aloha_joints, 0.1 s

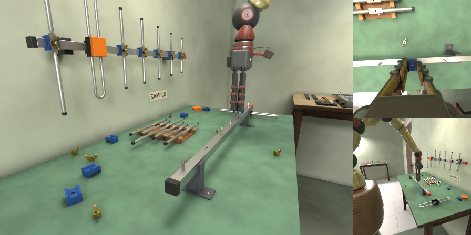R joints -12 25 29 87 0 38 19, 612 128 119, 0 0 -100, -12 -99 0, 25. Torso joints 266. Base. Camera 547 824 246, 39 -89 -26, -92 -40 0
[-0.213, 0.439, 0.503, 1.527, 0.006, 0.669, 0.323, 0.19, 0.266, 0.000, 0.000, 0.000]

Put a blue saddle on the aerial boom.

[-0.211, 0.448, 0.506, 1.522, 0.006, 0.662, 0.322, 0.16, 0.266, 0.000, 0.000, 0.000]
